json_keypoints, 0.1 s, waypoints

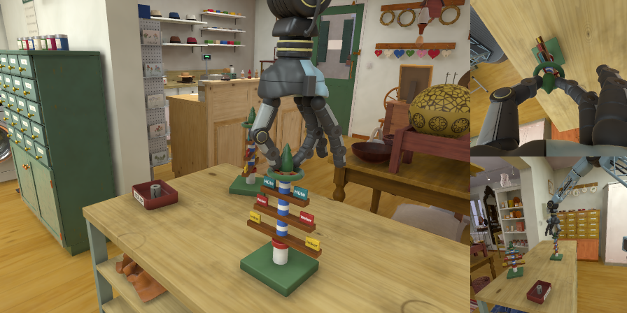R 465 -586 249, 0 1 -100, 64 -77 -1, 20, tips 0 -22 175, 30 97 176, 0 21 177, -30 96 176. Camera -91 -700 431, 89 34 -31, 37 -93 1
{"arm": {"points": [465.5, -586.9, 368.6, 452.4, -570.7, 248.8, 477.8, -601.3, 248.4], "thumb": [0.0, -22.4, 175.1], "index": [30.3, 97.3, 175.6], "middle": [0.0, 20.7, 177.0], "ring": [-30.3, 95.5, 175.8]}}

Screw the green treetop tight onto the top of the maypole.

{"arm": {"points": [465.6, -586.6, 369.3, 460.0, -574.1, 249.4, 470.6, -597.2, 249.2], "thumb": [0.0, 0.1, 165.7], "index": [30.3, 97.5, 175.6], "middle": [0.0, -13.2, 160.8], "ring": [-30.3, 94.5, 176.8]}}
